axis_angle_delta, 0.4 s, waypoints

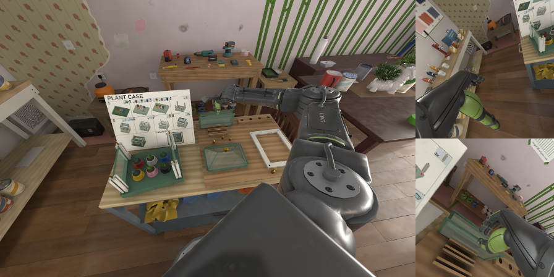R 558 -498 149, 15 -8 -99, 87 -46 17, 13, tips 15 33 124, 24 61 125, 6 61 125, -10 41 66, -21 39 60. L 279 424 345, 0 0 -100, -100 0 0, 96, tips 15 12 123, 21 -106 124, 4 -106 125, -13 -107 122, -28 -104 102. Base. Head -39 48. Camera 83 -50 626, 53 -42 -74, -63 -78 0

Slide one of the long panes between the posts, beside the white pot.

right position: 0.2 -0.6 -0.2; rotation: 0.05 -0.07 -1.00 2.1; gripper: 1.3; thumb: 0.0 0.0 0.0; index: 0.0 0.1 0.0; middle: 0.0 0.0 0.0; ring: 0.0 0.0 0.0; little: 0.0 0.0 0.0
left position: 0.0 0.0 0.0
